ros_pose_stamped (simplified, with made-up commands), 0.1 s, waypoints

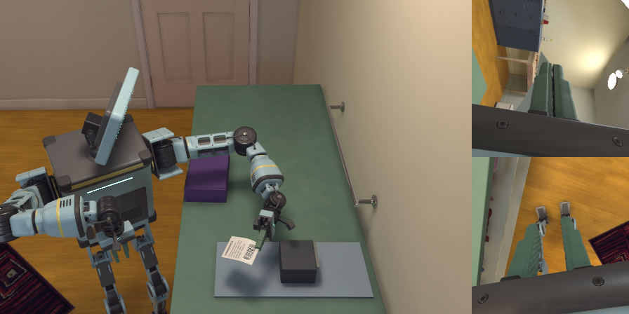R 406 -56 217, 6 1 -100, 5 -100 0, 24. L 574 374 194, 68 -73 -6, -2 -9 100, 0. Base. Camera 1432 -166 1435, -68 36 -64, 47 88 -1
right_pose: {position: {x: 0.4062, y: -0.0563, z: 0.2167}, orientation: {x: -0.999, y: -0.026, z: -0.029, w: 0.003}}
right_gripper: {position: 0.0241}
left_pose: {position: {x: 0.5739, y: 0.3738, z: 0.1944}, orientation: {x: 0.688, y: 0.238, z: 0.273, w: 0.629}}
left_gripper: {position: 0.0003}
base: {forward: 0.0000, left: 0.0000, turn_left: 0.000}

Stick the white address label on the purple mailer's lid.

right_pose: {position: {x: 0.4062, y: -0.0569, z: 0.2170}, orientation: {x: -0.999, y: -0.028, z: -0.030, w: -0.001}}
left_pose: {position: {x: 0.5406, y: 0.2801, z: 0.1918}, orientation: {x: 0.705, y: 0.168, z: 0.214, w: 0.655}}
left_gripper: {position: 0.0000}
base: {forward: -0.0002, left: 0.0002, turn_left: 0.000}
